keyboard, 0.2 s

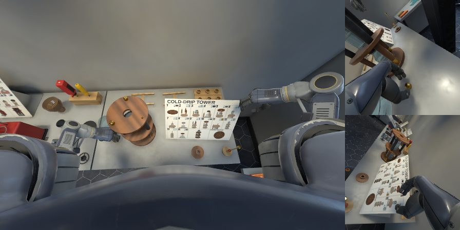R 352 515 260, -5 100 2, -95 -5 30, 33, tips 15 23 124, 24 70 125, 7 70 125, -10 40 66, -22 39 59. L -380 791 178, 5 100 0, -100 5 -5, 35, tips 15 -22 124, 23 -72 126, 6 -72 125, -10 -40 66, -22 -39 59. Base. Head -3 66. Camera 828, 0 91 41, 100 0 0

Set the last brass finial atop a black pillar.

L> f13
